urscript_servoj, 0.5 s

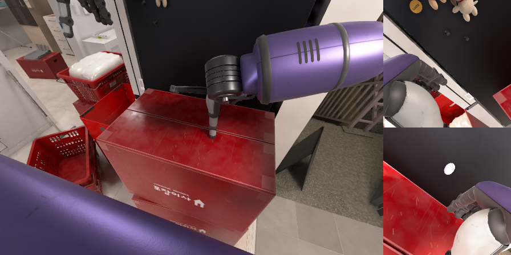R joints 110 6 -103 110 -122 86 -72, 679 97 1035, 15 -1 -99, 99 0 15, 168, tips 25 -17 217, 37 183 218, 7 184 219, -22 184 213, -49 181 180. L joints 101 72 -55 99 82 -98 24, 690 643 1341, 0 0 -100, -100 0 0, 168, tips 26 19 216, 37 -183 218, 7 -183 219, -22 -184 213, -49 -181 180. Torso joints 454. Camera 128 27 1494, 67 24 -70, 33 -94 0
servoj([1.9259, 0.1068, -1.7998, 1.9251, -2.1378, 1.5074, -1.2487]) # right
rq_move(0) # right
set_thumb([0.025, -0.017, 0.217]) # right
set_index([0.037, 0.183, 0.218]) # right
set_middle([0.007, 0.184, 0.219]) # right
set_ring([-0.022, 0.184, 0.213]) # right
set_little([-0.049, 0.181, 0.180]) # right
servoj([1.7568, 1.2557, -0.9569, 1.7294, 1.4315, -1.7120, 0.4138]) # left
rq_move(0) # left
set_thumb([0.026, 0.019, 0.216]) # left
set_index([0.037, -0.183, 0.218]) # left
set_middle([0.007, -0.183, 0.219]) # left
set_ring([-0.022, -0.184, 0.213]) # left
set_little([-0.049, -0.181, 0.180]) # left
set_torso([0.454])

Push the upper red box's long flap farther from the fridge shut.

servoj([1.9207, 0.0922, -1.8325, 1.9490, -2.1973, 1.5230, -1.1979]) # right
set_thumb([0.029, -0.020, 0.216]) # right
servoj([1.7580, 1.2542, -0.9566, 1.7263, 1.4317, -1.7133, 0.4123]) # left
set_torso([0.453])
